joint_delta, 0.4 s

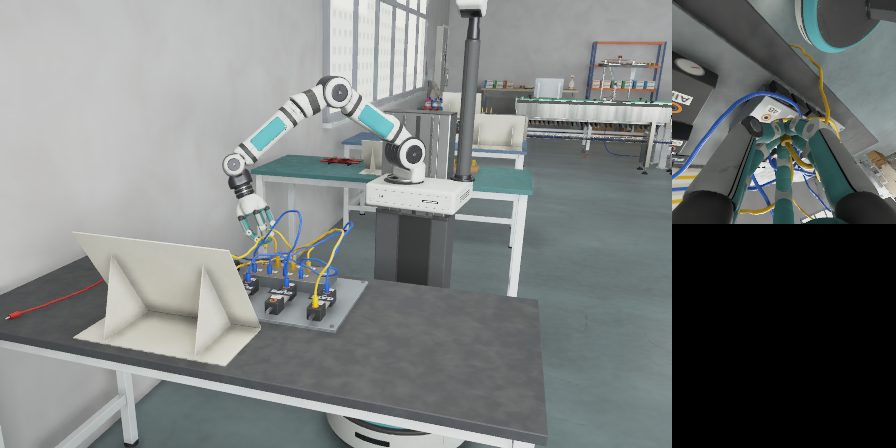R joints 40 47 82 21 69 -136, 546 -295 936, 2 42 -91, 8 90 42, 10, tips 0 -11 145, 11 -4 147, 9 11 146, -9 11 146, -11 -3 147. Torso joints 704. Base. Camera 1980 644 1499, -86 -41 -29, -43 90 1

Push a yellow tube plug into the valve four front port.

R473537456512495524508t500521485i467511471m480473474r521472473l532510472 B500500500
